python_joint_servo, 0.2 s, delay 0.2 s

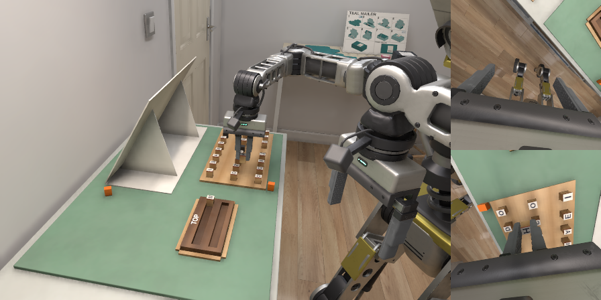R joints 78 75 -80 117 -93 91 -18, 373 -328 87, 0 0 -100, 87 -50 0, 17. L joints 109 40 -86 110 -70 100 -108, 381 135 237, 0 0 -100, 0 -100 0, 110. Torso joints 417. Base. Camera 703 431 570, -30 -82 -49, -95 32 3
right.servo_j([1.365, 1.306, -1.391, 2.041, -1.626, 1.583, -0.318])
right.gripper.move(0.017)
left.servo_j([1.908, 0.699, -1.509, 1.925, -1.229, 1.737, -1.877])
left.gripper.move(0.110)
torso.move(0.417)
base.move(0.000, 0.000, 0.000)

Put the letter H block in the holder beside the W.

right.servo_j([1.438, 0.954, -1.445, 1.768, -1.645, 1.603, -0.239])
right.gripper.move(0.000)
left.servo_j([1.909, 0.699, -1.508, 1.923, -1.227, 1.739, -1.879])
torso.move(0.416)
